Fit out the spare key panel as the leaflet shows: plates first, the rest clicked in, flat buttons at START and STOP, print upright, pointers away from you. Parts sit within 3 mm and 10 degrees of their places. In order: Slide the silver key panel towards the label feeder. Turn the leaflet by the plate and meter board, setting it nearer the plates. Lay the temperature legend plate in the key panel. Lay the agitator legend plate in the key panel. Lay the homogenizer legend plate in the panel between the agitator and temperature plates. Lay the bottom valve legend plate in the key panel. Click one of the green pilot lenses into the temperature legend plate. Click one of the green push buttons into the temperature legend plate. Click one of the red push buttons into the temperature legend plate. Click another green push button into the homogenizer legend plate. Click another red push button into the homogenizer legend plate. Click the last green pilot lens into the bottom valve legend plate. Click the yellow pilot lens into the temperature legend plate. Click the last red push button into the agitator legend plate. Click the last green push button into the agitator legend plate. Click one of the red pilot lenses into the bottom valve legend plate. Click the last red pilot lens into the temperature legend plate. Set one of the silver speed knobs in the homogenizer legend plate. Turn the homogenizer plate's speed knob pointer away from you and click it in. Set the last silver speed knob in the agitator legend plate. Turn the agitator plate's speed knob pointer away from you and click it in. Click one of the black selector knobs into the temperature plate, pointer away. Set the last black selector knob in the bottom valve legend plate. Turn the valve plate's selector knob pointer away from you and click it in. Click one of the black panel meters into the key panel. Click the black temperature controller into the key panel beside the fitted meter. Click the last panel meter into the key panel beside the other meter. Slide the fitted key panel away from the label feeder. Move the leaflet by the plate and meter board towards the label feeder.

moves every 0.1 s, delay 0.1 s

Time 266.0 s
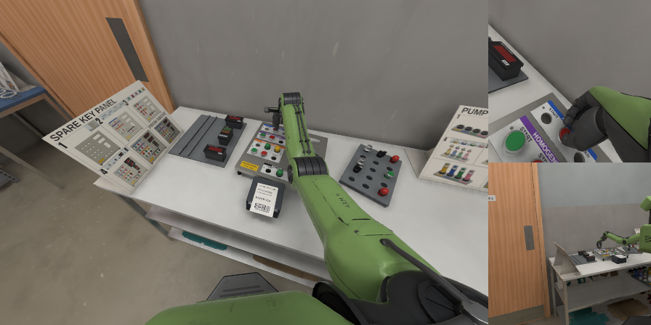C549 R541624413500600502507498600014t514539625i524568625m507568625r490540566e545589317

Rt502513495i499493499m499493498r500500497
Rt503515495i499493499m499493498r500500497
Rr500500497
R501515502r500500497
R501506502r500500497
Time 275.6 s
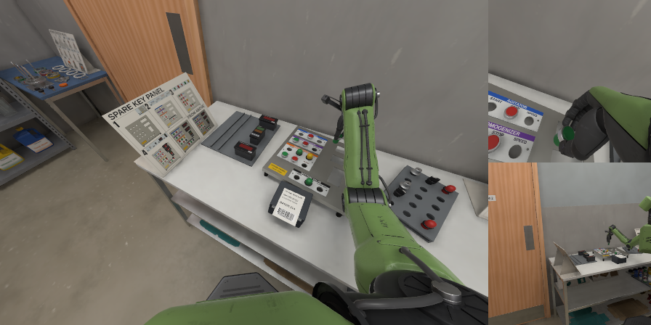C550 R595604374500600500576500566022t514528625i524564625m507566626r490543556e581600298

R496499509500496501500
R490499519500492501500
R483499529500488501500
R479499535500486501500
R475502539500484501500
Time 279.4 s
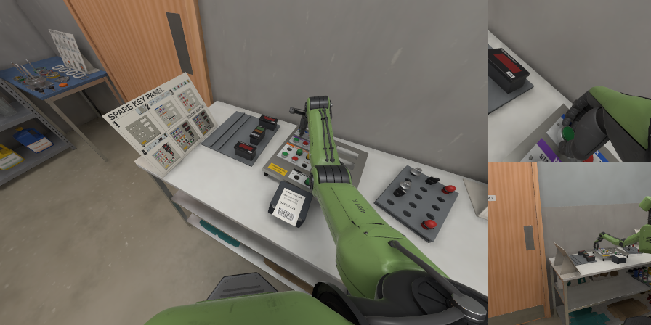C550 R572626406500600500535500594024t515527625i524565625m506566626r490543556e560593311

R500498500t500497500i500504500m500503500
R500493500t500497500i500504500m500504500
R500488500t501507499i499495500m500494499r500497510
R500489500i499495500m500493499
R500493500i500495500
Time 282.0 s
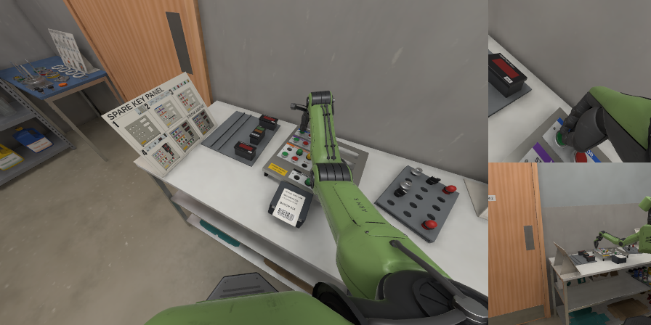C550 R572619406500600500536500593000t515541624i523549625m506550624r490541560e560591312

R527475492500507500500t500488501i502515502m500515502r500499504
R541482488500511499500t500481501i501521501m500522501r500499505
R549488483500513499500t500482501i500519500m500519501r500500504
R552493479499515499500t500489500i499511499m500510500
R551497478499515499500
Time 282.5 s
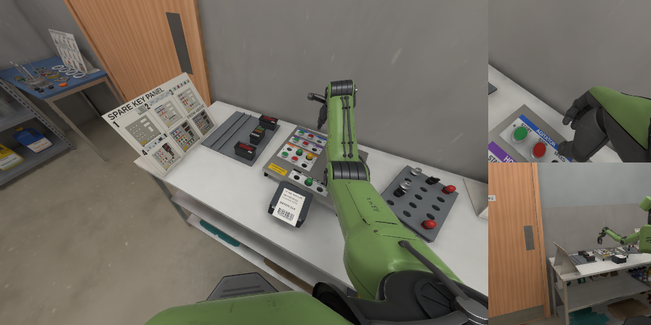C550 R590610400501600500551499586033t515523625i524570626m506572626r490540565e568589311

R551501476499515498500
R551503475499515498500i500501500
R550505473499515498500
R550506472499515498500
R549507472499515497500
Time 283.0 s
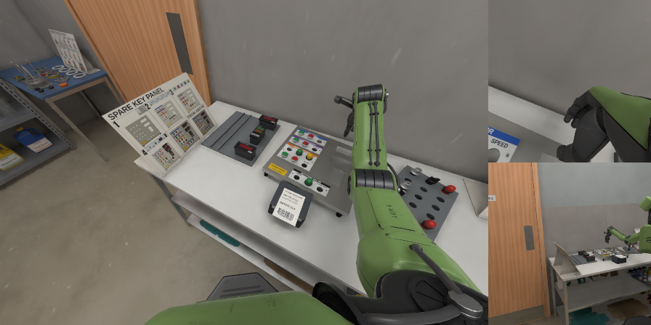C550 R617611387504600498573499568038t515520624i524573626m506573626r490540566e582589304

R548507472499514497500
R548507471499514497500
R548506471500514496500
R548505471501515496500
R548503471502515496500
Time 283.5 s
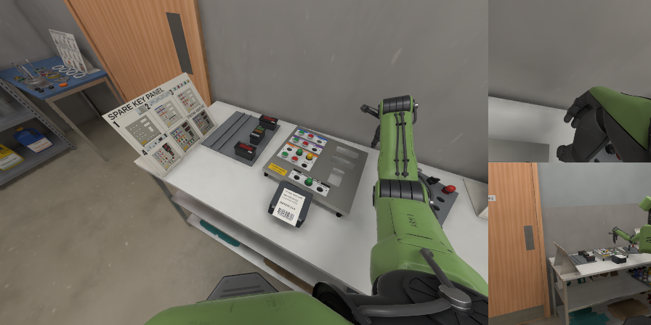C550 R643615373508600495588495547038t515520624i524573626m506573626r490540566e594589296

R548502470502514496500
R547501469502514496500
R546501469503514496500
R545501468503514496500
R544502466503513495500
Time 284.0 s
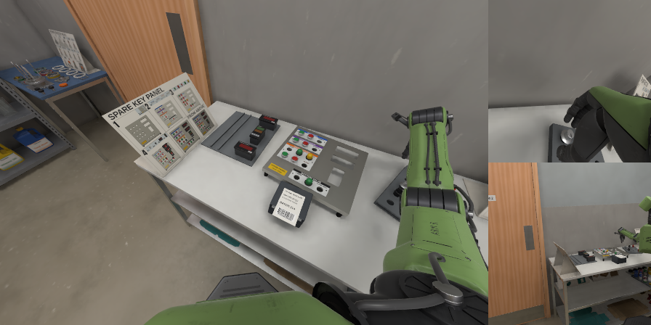C550 R668616357514599497597487522038t515520624i524573626m506573626r490541566e604585288

R543503465503513495500
R541504464503513495500
R539505464502512496500
R533508467502510496500
R527510472501508496500
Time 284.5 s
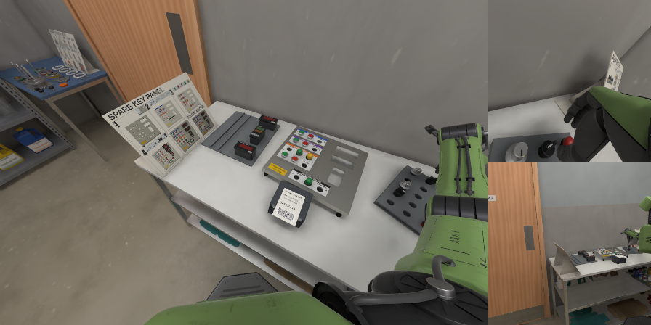C550 R691618339521598498598479499038t515520624i524573626m506573626r490541566e611581280

R518513479501505497500
R512514486
R505509493500501499500
hold
R499500500
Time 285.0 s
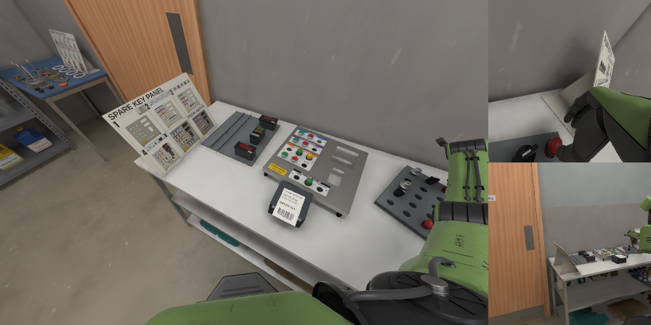C550 R698624330524597498597476492038t515520624i524573626m506573626r490541566e613581277

hold
hold
hold
R499509501500498500500
R499518501500497500500
R499522501500497500500
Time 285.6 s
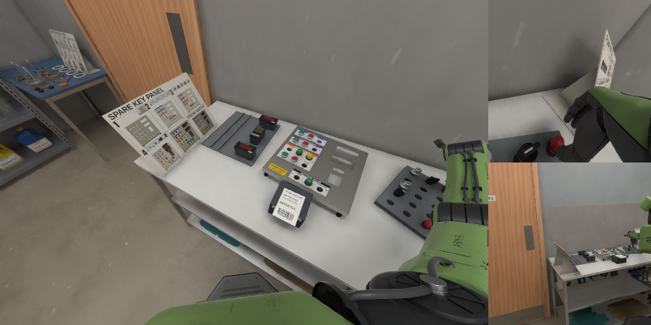C550 R698628331524597498597476494038t515520624i524573626m506573626r490541566e613582277

R500519500500497500500t500505500i500495500m500495500
R500513500i500494500m500494500
R500507500500499500500t500505500i500494500
R500503500t500504500i500494500m500494500
Rt500504500i500494500m500494500
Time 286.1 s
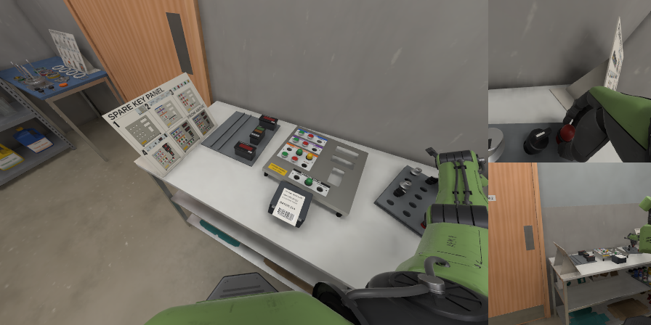C550 R698634331524597499597476497027t515525624i524567626m506567626r490541566e612584277

R500500500500500500500t500504500i500494500m500494500
Rt500501500i500498500m500499500
Rt500506499i499497499m500497499r500500499
Rt501512497i499495498m500495497r500500497
Rt501516496i499493498m500493497
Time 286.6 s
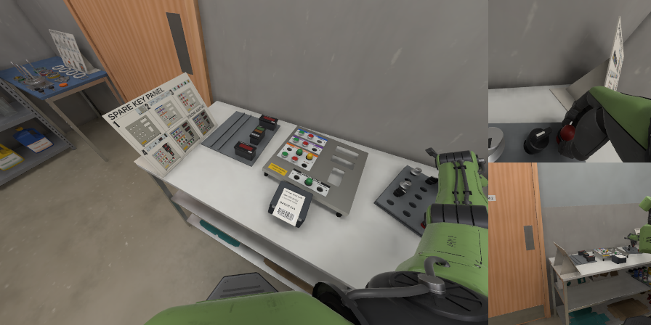C550 R698634331524597499597476498021t515527625i524563626m506563626r490541565e612584277

R500496500r500500497e500496500
R500489500t501516496i499492498m500492497r500500497e500489500
R500481500e500482500
R499475500t502515496r500500497e501478499
R499471500e501476499
